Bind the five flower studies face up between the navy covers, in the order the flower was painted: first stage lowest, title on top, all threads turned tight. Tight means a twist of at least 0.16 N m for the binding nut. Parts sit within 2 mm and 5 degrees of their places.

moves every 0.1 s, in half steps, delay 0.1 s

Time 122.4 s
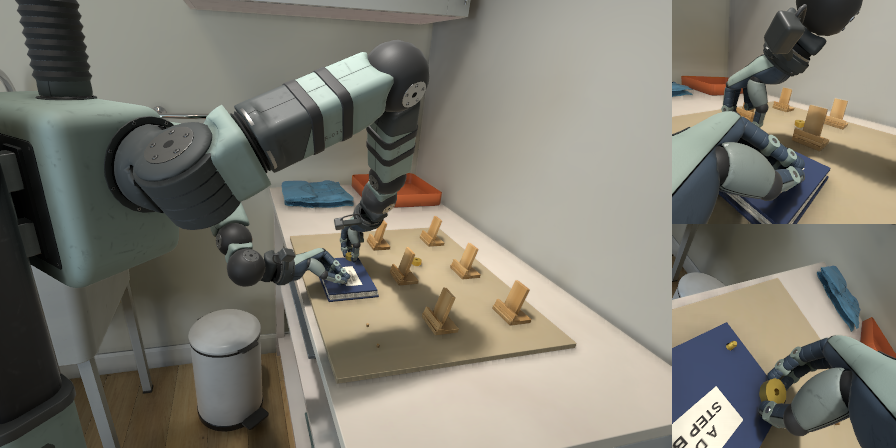C523 R511608463500600499476501597018t511524604i521554605m505555605r492535547e518506395 L506606431587547484470523407000t512466604i518459605m503459605r490459601e427549464

R500498500502598500500t504508498i498493498m500495498e473486539
R500498500500594500500i498492498
R498498502500592500500t505510498i498491498
R498500502500594500500t506512497i498490497m500495498
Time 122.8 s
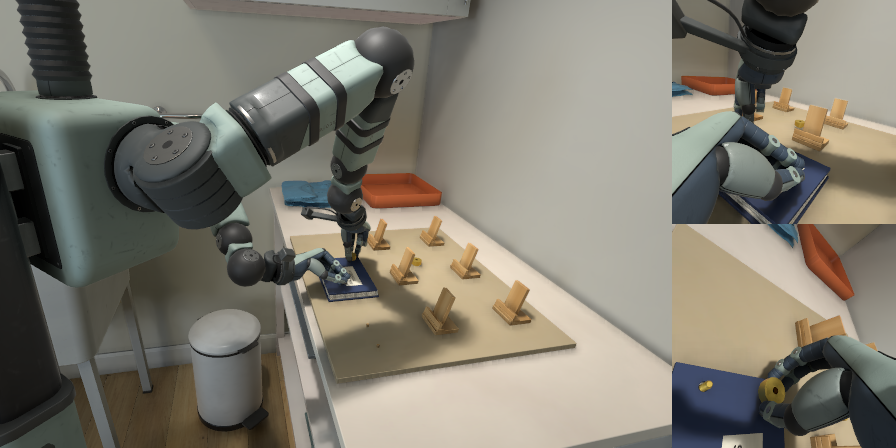C523 R511608463499600500546501589017t510524604i521554606m505554605r492536547e512502402 L506606431587547484470523407000t512466604i518459605m503459605r490459601e427549464

R496500502500598500500t507513497
R496498502500600500500
R498498502500600500500t508514496 Li500501499
R498500500500588500500
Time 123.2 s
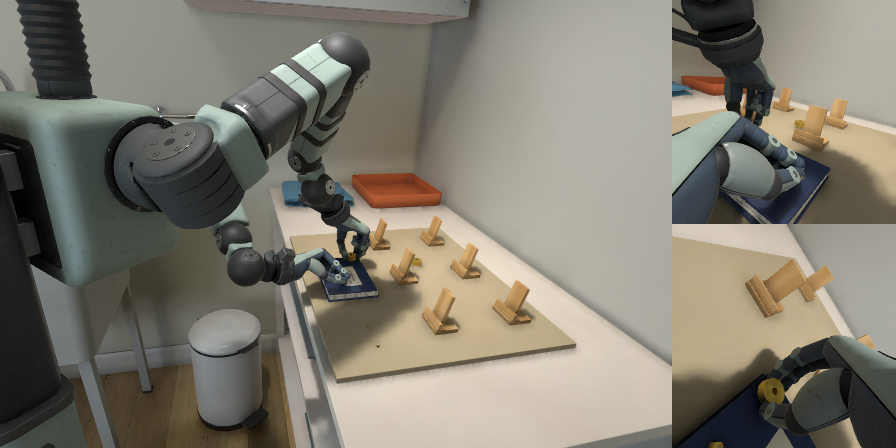C523 R511608463500600500593500538017t509524604i521553606m506554604r492536547e498504419 L506606431587547484470523407000t512466604i518459605m503459605r490459601e427549464

R498500500500566500500
R498500500500542500500t506508498i499495498m500497499
Rt501501500i500499500m500499500
Rt501499500i499500500m500501500
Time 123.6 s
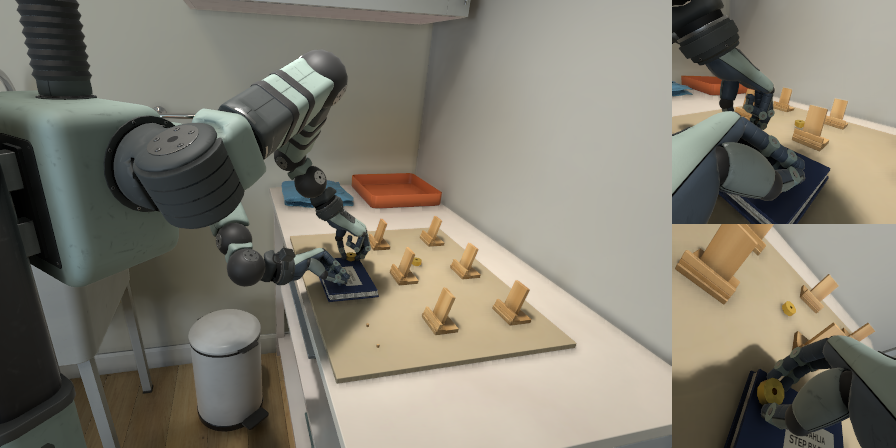C523 R511608463500600500599500489017t508524604i521553606m506554604r492536547e491510426 L506606431587547484470523407000t512467604i518460605m503459605r490459601e427549464

R498500500t501499500i499501500 Li500499500
R498500500498502500500t501499500m500501500
Rt501499500i500501500m500501500
Rt501496500i500504500m500504500
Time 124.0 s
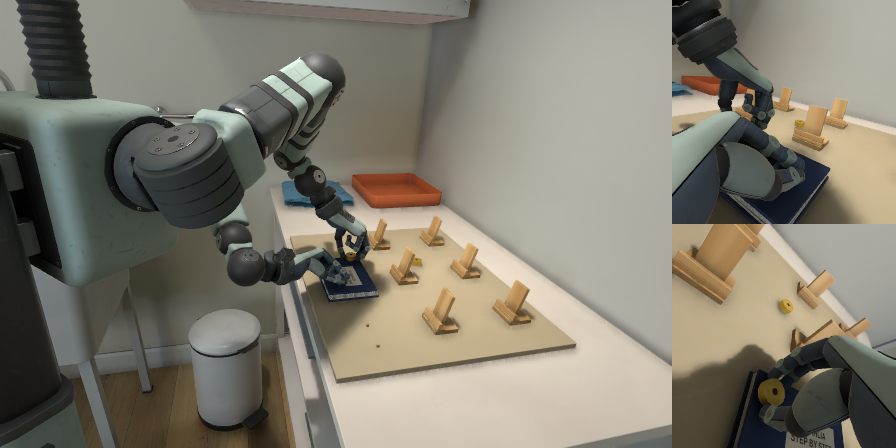C523 R511608463500600500599500487021t508522604i521555606m506556605r492536547e491510427 L506606431587547484470523407000t512467604i518460605m503459605r490459601e427549464

Rt502495500i499508499m500507500r500499504
Rt503496500
Ri499503499m500503500r500499504 Lt500497499
Rt502499500m500499500r500499505
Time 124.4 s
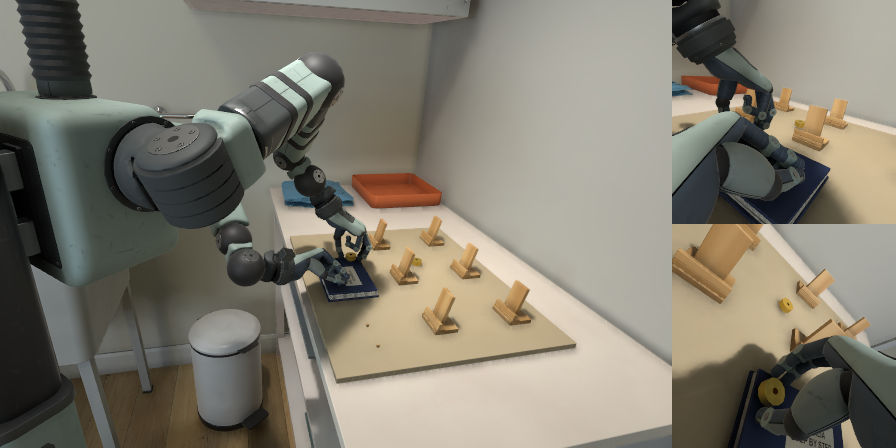C523 R511608463500600500599500486032t510518604i520562605m506562605r492535550e490511427 L506606431587546484470523407000t512467604i518460605m503459605r490459601e427549464

Ri500499500m500499500
Rr500500504
Rr500500502
hold
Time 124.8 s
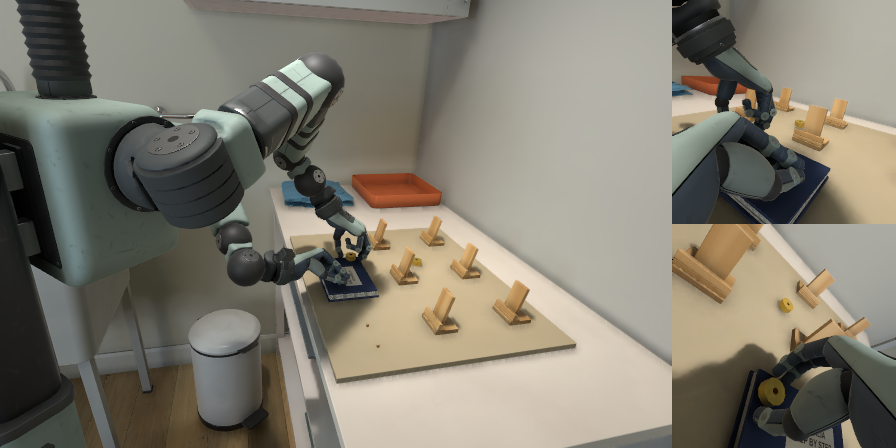C523 R511608463500600500599500486032t512517604i520562605m506562605r492534555e490511427 L506606431587546484470523407000t511467604i518460605m503459605r490459601e427549464

hold
R500500500500486500500
R500498500500470500500
R502498498500450500500e528480473
R500500500500432500500
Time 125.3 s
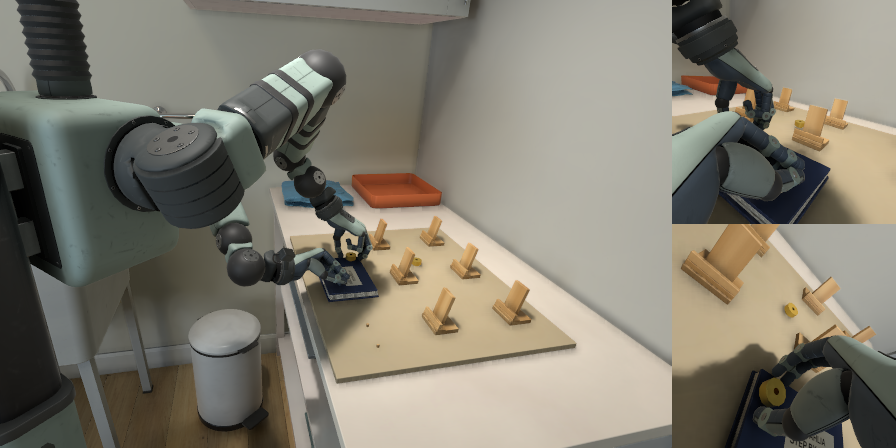C523 R511608463500600500600500497032t512517604i520562605m506562605r492534556e491509426 L506606431587546484470523407000t511467604i518460605m503459605r490459601e427549464

R500500500500424500500
R500500498500422500500
R500498498500422502500
R500498500500426500500t501501500m500499500
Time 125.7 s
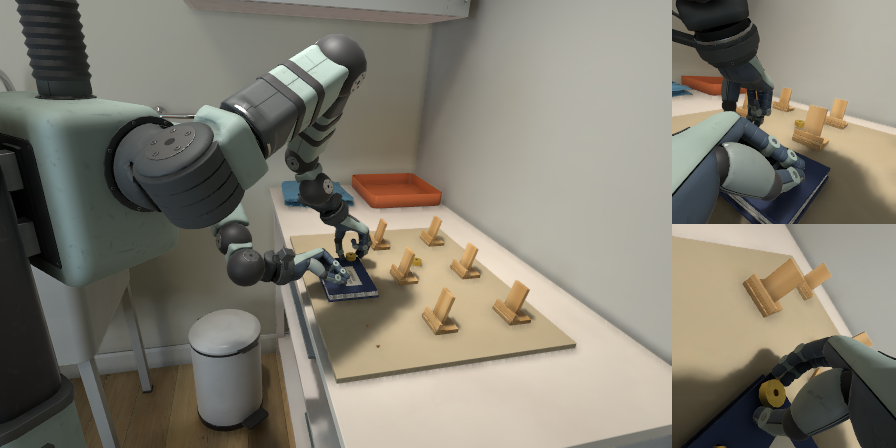C523 R511608463500600500587500549032t512517604i520562605m506562605r492534556e500503417 L506606431587546484470523407000t511467604i518460605m503459605r490459601e427549464

R500498500502442500500t501504500i500496500m500496500
R500500500500460500500
R500500500500480500500t500504500m500496500
Rt500503500i500497500m500496500
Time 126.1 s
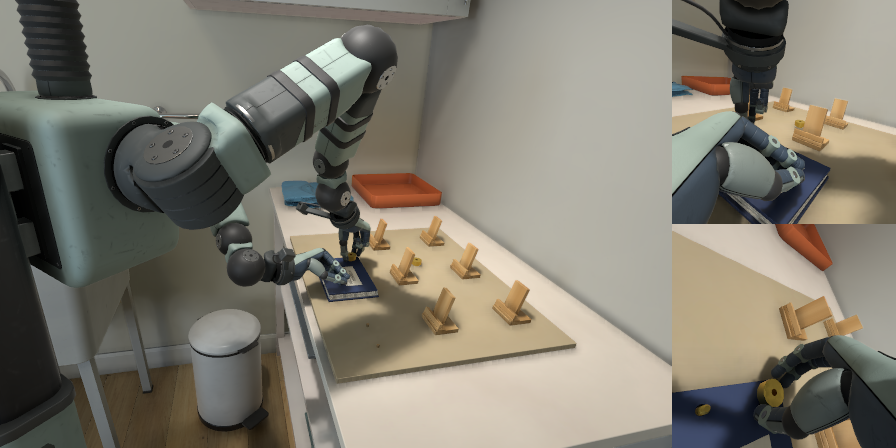C523 R511608463500600500558500582027t513520604i520559605m506559605r492534556e509501406 L506606431587547484470523407000t511467604i518460605m503459605r490459601e427549464

R498500500t500499500i500497500m500496500
Rt500498500i500497500m500496500
Ri500497500m500495500
Ri500497500m500495500
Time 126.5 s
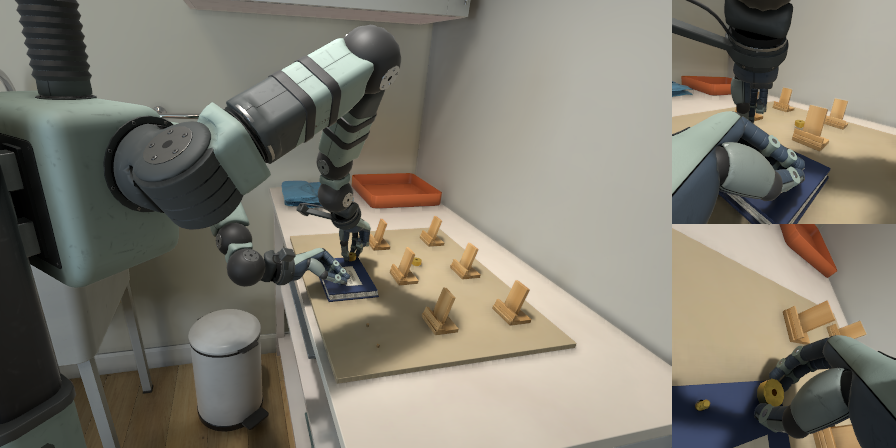C523 R511608463500600500556500583023t513519604i520555605m505554605r492534556e509502405 L506606431587547484470523407000t511467604i518460605m503459605r490459601e427549464

R498500500500506500500i500497500m500501500
R498500498500512500500i500496500
R498500498500524500500t500504500i500499500m500497499
R498500498500534500500t501512498i499496499m499492498r500500498
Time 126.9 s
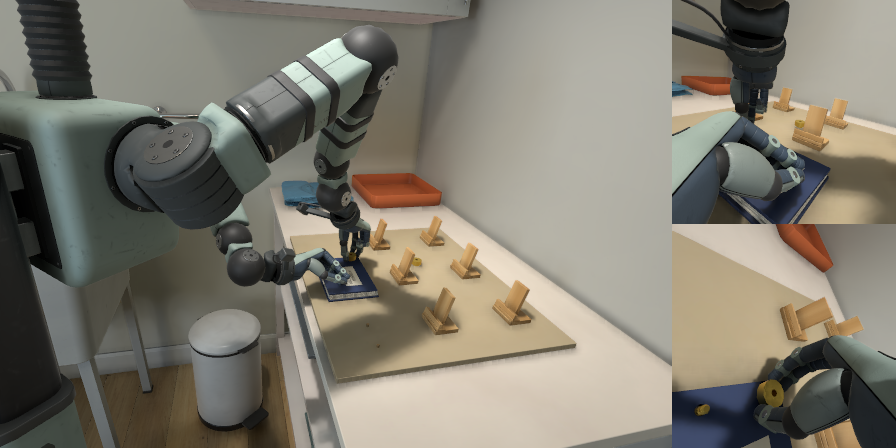C523 R511608463500600501561500579022t513519604i520553605m506554605r492534556e509502406 L506606431587547484470523407000t511467604i518460605m503459605r490459601e427549464

R498500500498538500500t501519495i498493497m499489496
R498500498498538500500t502518494i498492497m499488495r500500497
R500500498500538500500t503518494i499491497m499486494
R500500498500538500500r500500498
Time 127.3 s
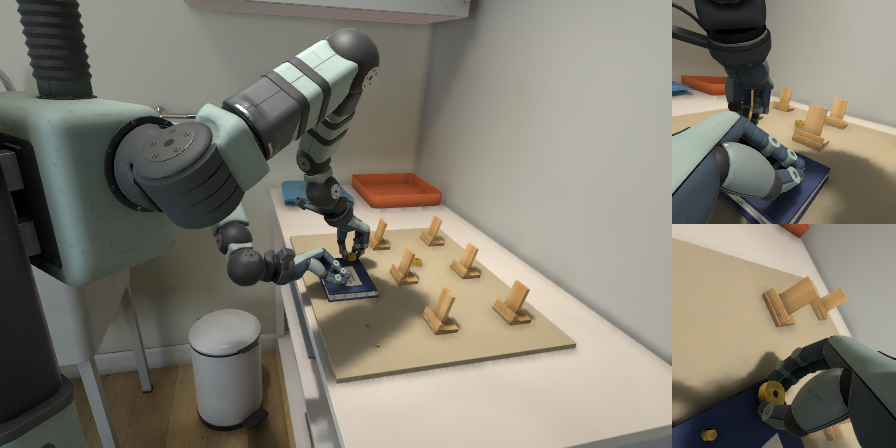C523 R511608463500600500581500559017t511523604i520552605m505554606r492534553e503502413 L506606431587546484470523407000t511467604i518459605m503459605r490459601e427549464

R498500498500538500500r500500498 Lt501496499
R498500498500540500500t506517495r500500498
R500498498500540500500
R500500496500540500500t508517495r500500498e488520520
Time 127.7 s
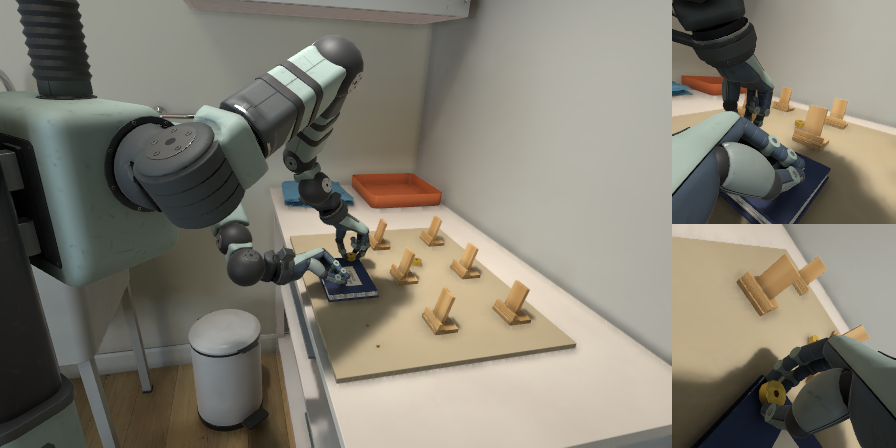C523 R511608463500600500594500534015t508524603i521551605m504553606r492534551e497504419 L506606431587546484470523407000t512466604i518459605m503459605r490459601e427549464

R500500496500540500500
R500500496500540500500
R498500496500538500500t509518494i497492497r500501498
R498500496500536502500
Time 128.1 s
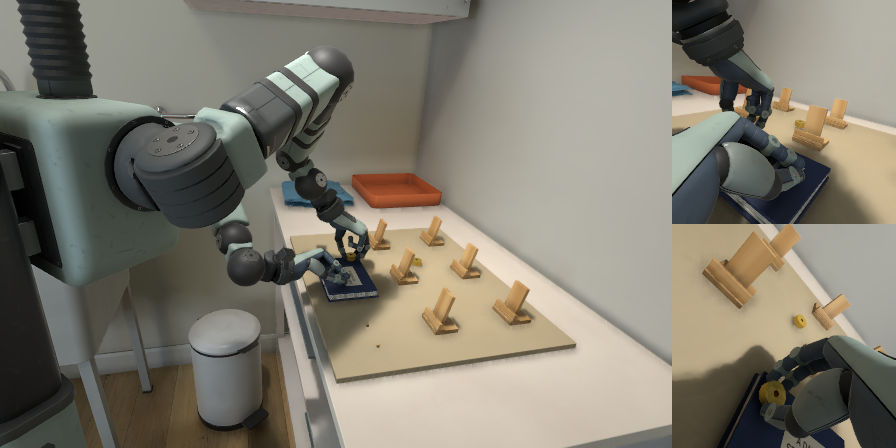C523 R511608463501600501600499506015t509524604i521551605m504553606r492534549e494508424 L506606431587546484470523407000t512466604i518459605m503459605r490459601e427549464

R498500496498528502500
R498500498498520500500t509517495r499501499e482506512
hold
hold
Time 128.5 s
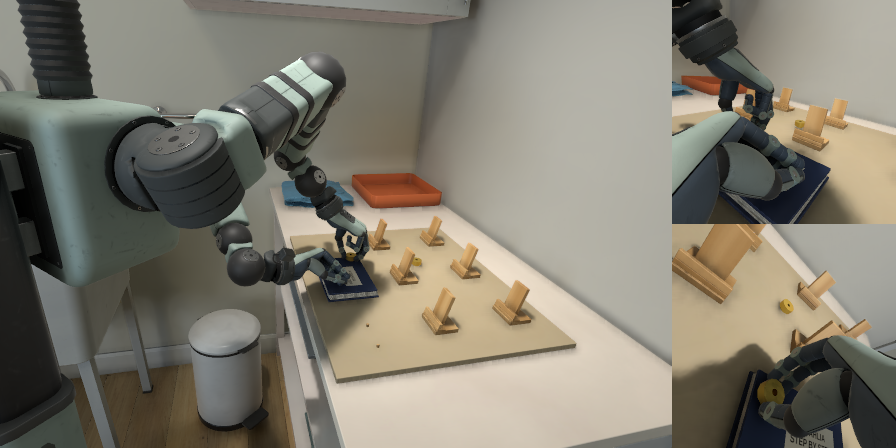C523 R511608463501600500599499487016t511524604i520553605m504551605r491535547e491510427 L506606431587547484470523407000t512466604i518459605m503459605r490459601e427549464

hold
Rt506513496i498492497m501492496
Rt502505499i499497499m500497499
Rt500499500i500501500m499500500
Rm499501500
Ri500501500
Rt501499500m500501500
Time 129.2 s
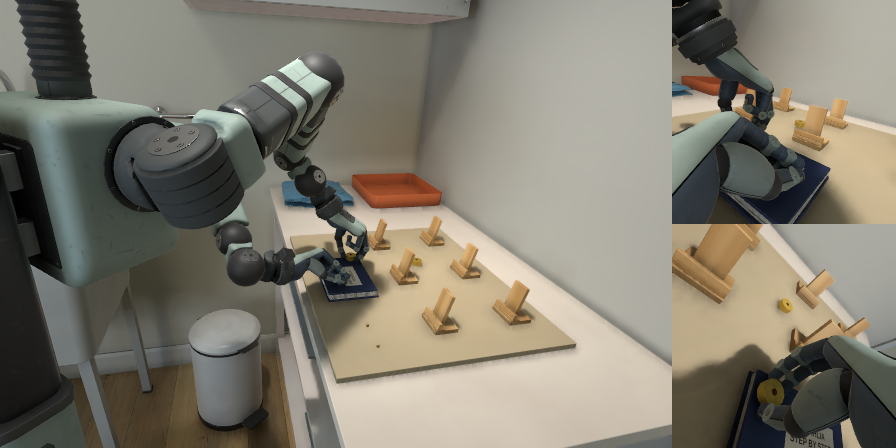C523 R511608463500600500599499487019t510522604i520555605m503553606r491536547e490510427 L506606431587547484470523407000t512466604i518459605m503459605r490459601e427549464

Rt501497500i500503500m500502500
Rt501493500i500507500m501508499r500499502 Li500501499
Rt501495500m501510499r500499504
Rt501498500i500504500m502507499r500499504
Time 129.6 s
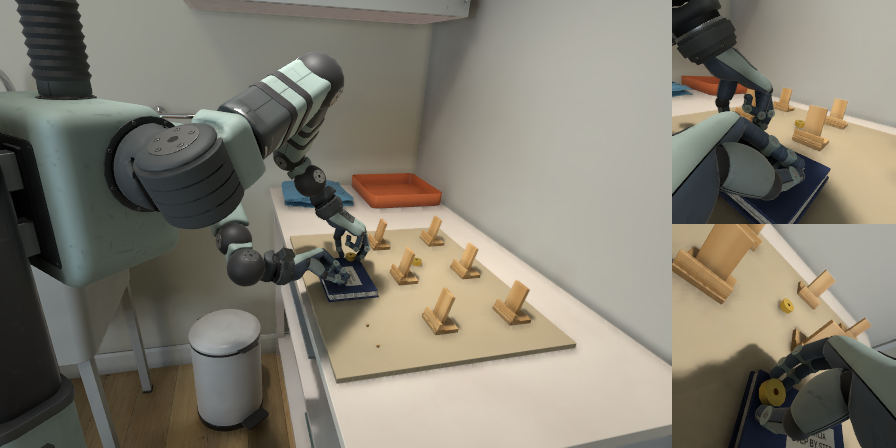C523 R511608463500600500599500487028t511518604i520559605m504558605r491535548e490510427 L506606431587547484470523407000t512466604i518460605m503459605r490459601e427549464

Rm501502500r501499505
Rr501499505 Li500499500
hold
Rr500500502
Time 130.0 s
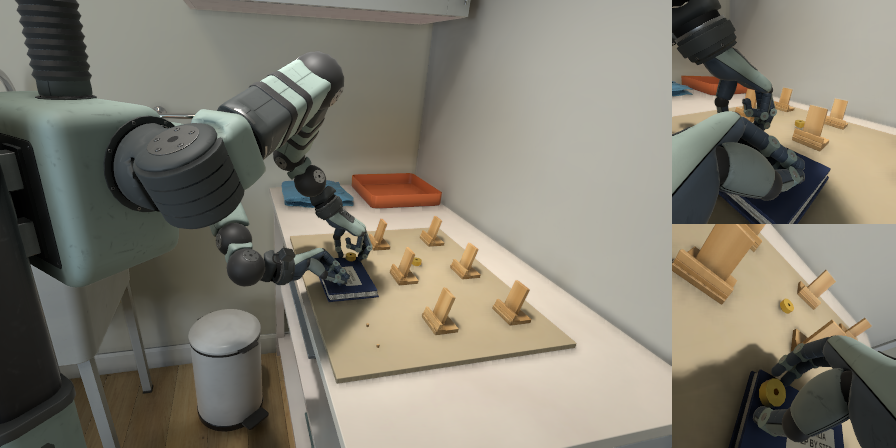C523 R511608463500600500599500487032t512517604i520562605m505562605r492534554e490510427 L506606431587546484470523407000t511466604i518460605m503459605r490459601e427549464

hold
hold
R500498498500488500500
R500498498500472500500
R500500498500450500500
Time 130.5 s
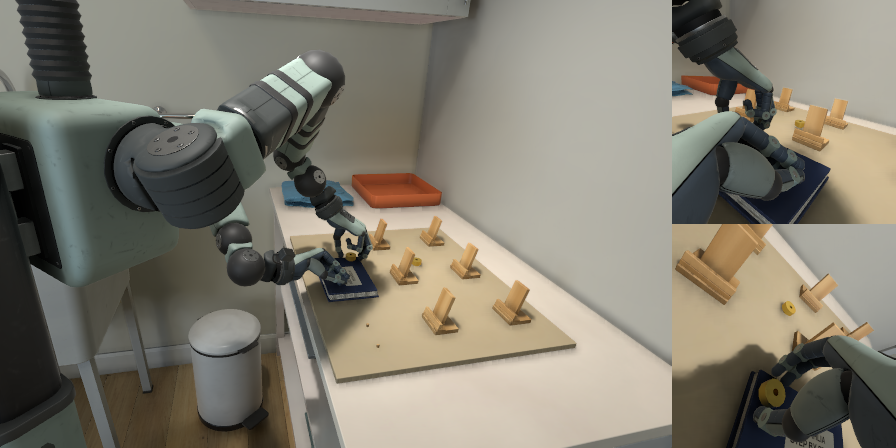C523 R511608463500600500600500493032t512517604i520562605m505562605r492534555e491510426 L506606431587546484470523407000t511466604i518460605m503459605r490459601e427549464

R500500498500432500500 Lt501497499
R500500498500424500500
R500500500500420500500
R500500500500422502500
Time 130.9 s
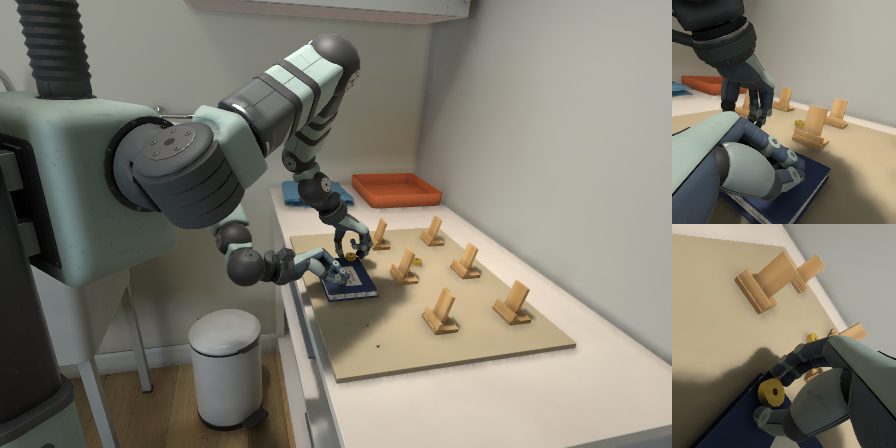C523 R511608463500600499590500543032t512517604i520562605m505562605r492534555e496504420 L506606431587546484470523407000t511467604i518460605m503459605r490459601e427549464

R500498498500426500500i500498500m500499500
R500498498500442500500t500504500i500495500m500496500
R500500500500460500500m500496500
R500500502500480500500i500495500m500496500
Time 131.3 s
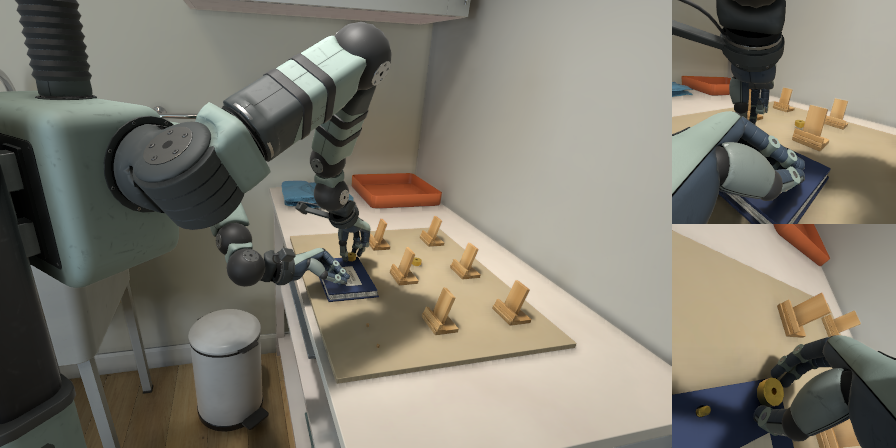C523 R511608463500600500560500580028t512519604i520559605m505560605r492534555e506501408 L506606431587547484470523407000t511467604i518460605m503459605r490459601e427549464

Rt500503501i500495500m500496500
Ri500495500m500496500
Rt500503500i500497500m500496500
Rt500499500i499500500m500495500 Li500498500
R498500498m500495500 Lt500497499
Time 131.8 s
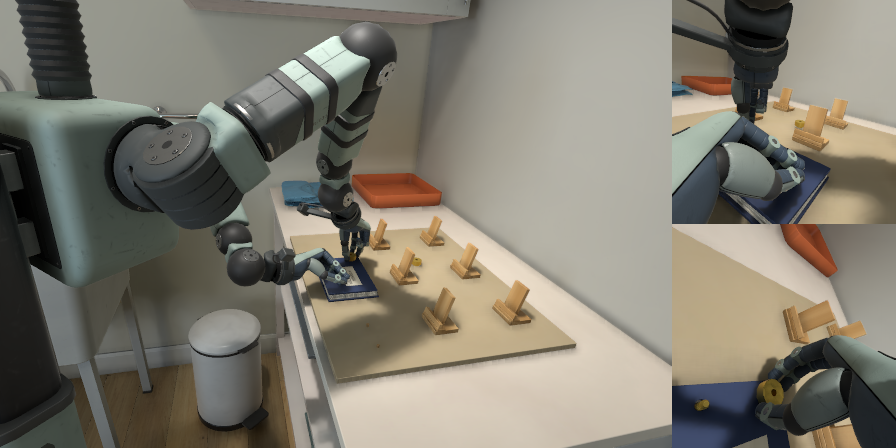C523 R511608463500600500556500583020t512521605i521554606m505554605r492534555e508501406 L506606431587547484470523407000t511467604i518460605m503459605r490459601e427549464

R498500498500506500500t501508498i499495499m500498499
R498500498500512500500t501515496i499492497m500496497r500500498 Li501499500
R498500500500522500500t502518495i499490497m500494496
R498500500500532500500t502514496m500494497r500500497 Lt501497499
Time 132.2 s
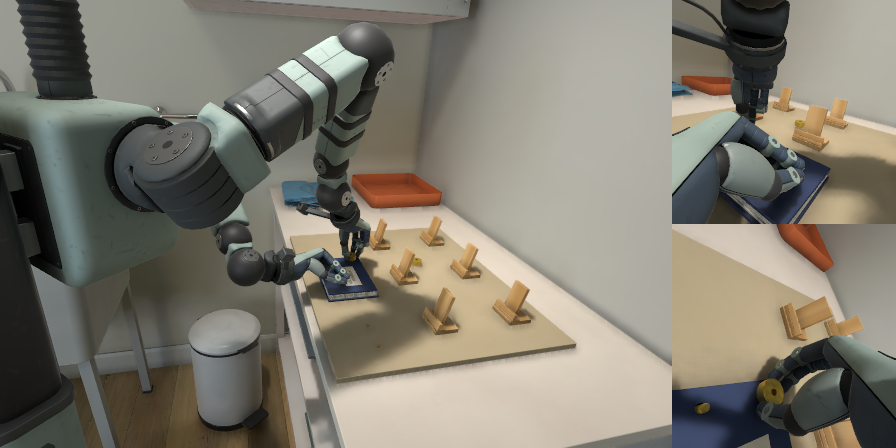C523 R511608463500600500561500579018t512523604i520554605m505553605r492534554e507501407 L506606431587547484470523407000t511467604i518460605m503459605r490459601e427549464

R498500500500538500500t502513497m500495498
R498500500500540500500t503513497r500500498
R498498500500538500500t505515496m500494498r500500498
R498500500500538500500t506517495i498490497m500493497r500500498
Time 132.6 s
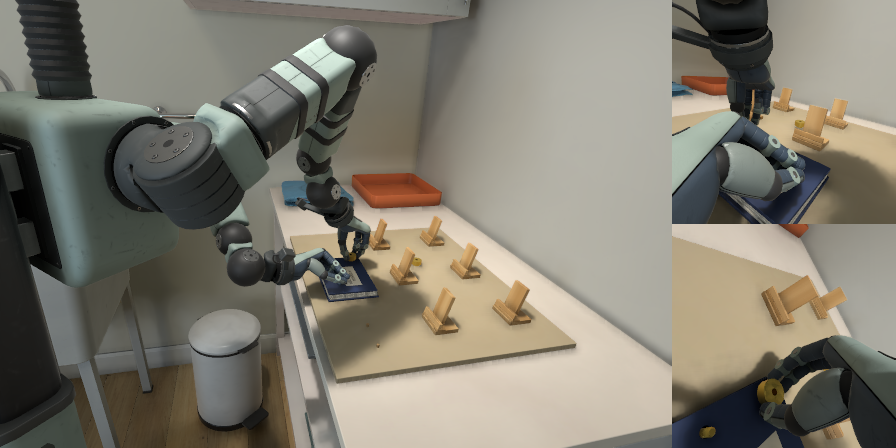C523 R511608463500600500581500559016t509524604i521553605m505553604r492534552e502501414 L506606431587547484470523407000t511467604i519460605m503459605r490459601e427549464

R498500500500540500500t507519494i498490497m499492497r500500498
R498500500500540500500t508518494r500500498
R498500500500538500500t510518494r500501498 Li500499500
R498500500500538500500i497490497
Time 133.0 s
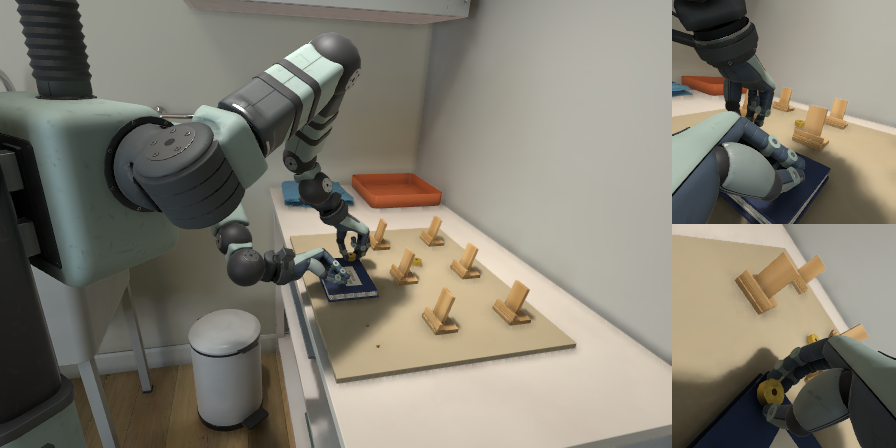C523 R511608463500600500594500534015t507525603i521552605m505553605r492534549e496504420 L506606431587547484470523407000t511467604i519460605m503459605r490459601e427549464

R498498502500540500500
R498498502500540500500t513517495i497488496r500501499e488520518
R498500502500538500500
R498498506502536502500t514516495i498487495m500497499
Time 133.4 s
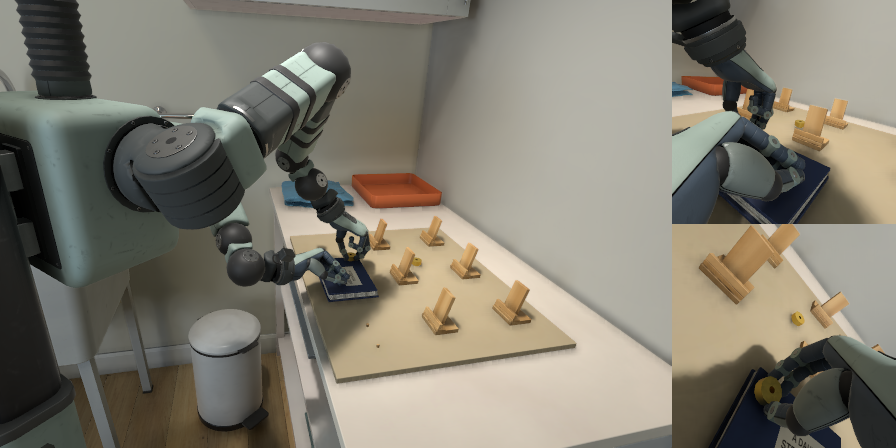C523 R511608462500600499600500505012t507527603i520554606m504549603r492535548e493507424 L506606431587547484470524407000t511467604i518460605m503459605r490459601e427549464

R498498508502528502500
R498498508502518500500
R498498508502510500500t515516494i497487495m500499499r500501499
R498498510t507517494i498488496m500495498
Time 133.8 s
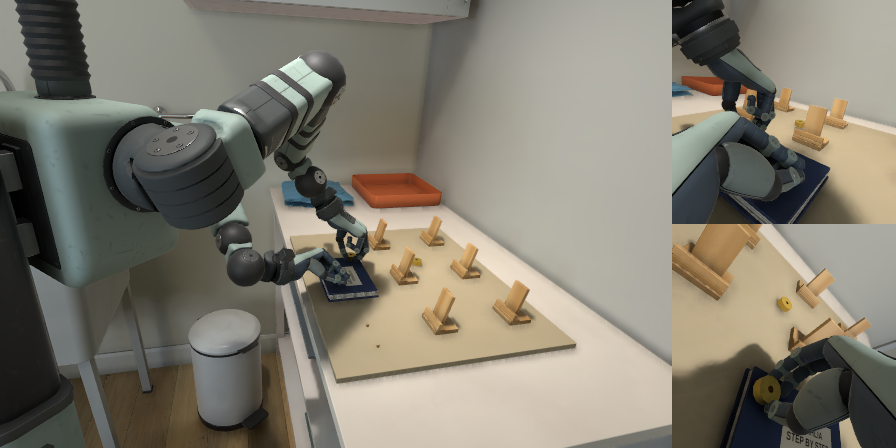C523 R511608461500600500599500487010t507528603i520553605m504548603r492536547e491510426 L506606431587547484470524407000t511467604i518460605m503459605r490458601e427549464

R498498510
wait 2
Rt508509498i498492498m501501500r500499502 Li500499500
Rt508497501i499501500m501509502r500497505
Rt507489502i500507500m501514502r500499506
